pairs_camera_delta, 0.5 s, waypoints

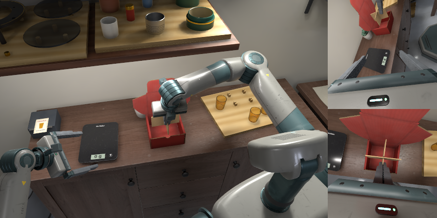R 13 53 1093, -5 41 91, 98 -13 12, 2. L -287 153 944, 46 2 89, 50 82 -27, 128. Base. Camera 961, -1 -70 -72

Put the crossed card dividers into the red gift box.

R: position x=-5 y=+32 z=+50 rotation rx=-0.1 ry=-0.1 rz=-0.2 grip=-2 | L: position x=+0 y=+0 z=+0 | base forward=+0 left=+0 turn_left=+0.0
